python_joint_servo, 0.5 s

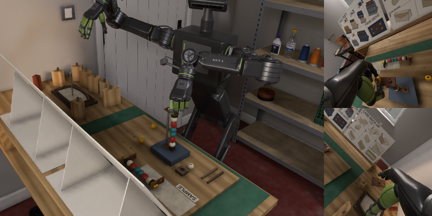R joints 123 71 -75 103 -89 101 -148, 417 -365 402, 0 0 -100, 100 0 0, 96, tips 15 -12 123, 21 106 124, 4 106 125, -13 107 122, -28 104 102. L joints 107 42 -95 113 67 -90 88, 501 166 219, 0 1 -100, -95 -31 -1, 8, tips 18 -30 107, 18 -62 108, 7 -43 66, -10 -41 59, -21 -40 53. Torso joints 426. Base. Camera 1345 712 817, -70 -51 -50, -61 79 5
right.servo_j([2.143, 1.240, -1.317, 1.794, -1.553, 1.756, -2.589])
right.gripper.move(0.096)
right.move_thumb(0.015, -0.012, 0.123)
right.move_index(0.021, 0.106, 0.124)
right.move_middle(0.004, 0.106, 0.125)
right.move_ring(-0.013, 0.107, 0.122)
right.move_little(-0.028, 0.104, 0.102)
left.servo_j([1.875, 0.734, -1.662, 1.970, 1.168, -1.572, 1.532])
left.gripper.move(0.008)
left.move_thumb(0.018, -0.030, 0.107)
left.move_index(0.018, -0.062, 0.108)
left.move_middle(0.007, -0.043, 0.066)
left.move_ring(-0.010, -0.041, 0.059)
left.move_little(-0.021, -0.040, 0.053)
torso.move(0.426)
base.move(0.000, 0.000, 0.000)

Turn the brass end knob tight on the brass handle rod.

right.servo_j([2.143, 1.238, -1.317, 1.791, -1.554, 1.757, -2.590])
left.servo_j([1.812, 0.914, -1.597, 1.946, 1.344, -1.170, 0.721])
left.gripper.move(0.000)
left.move_thumb(0.018, -0.038, 0.103)
left.move_index(0.020, -0.052, 0.104)
left.move_middle(0.007, -0.044, 0.063)
left.move_ring(-0.011, -0.043, 0.056)
left.move_little(-0.021, -0.042, 0.051)
